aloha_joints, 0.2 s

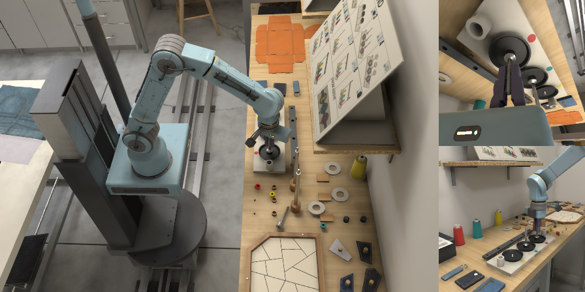R joints 5 21 -1 106 -16 61 -87, 523 -47 72, 0 0 -100, -90 44 0, 7. Torso joints 405. Base. Camera 535 -960 1169, -13 63 -77, 99 8 -10
[0.089, 0.375, -0.015, 1.849, -0.283, 1.073, -1.514, 0.09, 0.405, 0.000, 0.000, 0.000]

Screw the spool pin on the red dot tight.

[0.011, 0.370, -0.117, 1.859, -0.227, 1.061, -1.081, 0.00, 0.405, 0.000, 0.000, 0.000]
